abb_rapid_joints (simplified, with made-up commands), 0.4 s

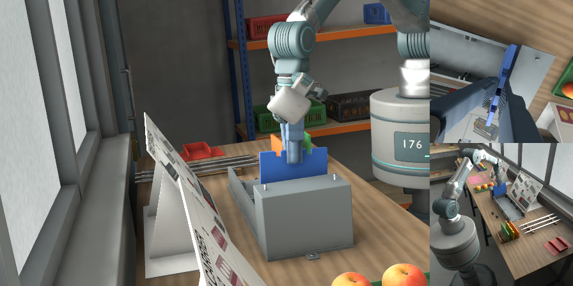R joints 14 51 69 -2 57 40, 713 -181 1023, 6 -4 -100, 80 60 2, 7. Torso joints 272. Base. Camera 1727 211 1343, -84 -48 -24, -47 88 -11
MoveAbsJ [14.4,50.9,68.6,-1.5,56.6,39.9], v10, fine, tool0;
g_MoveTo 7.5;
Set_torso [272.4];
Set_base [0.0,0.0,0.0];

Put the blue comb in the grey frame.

MoveAbsJ [14.6,51.3,69.9,-0.8,54.7,39.4], v40, fine, tool0;
g_MoveTo 0.0;
Set_base [0.1,0.0,0.0];
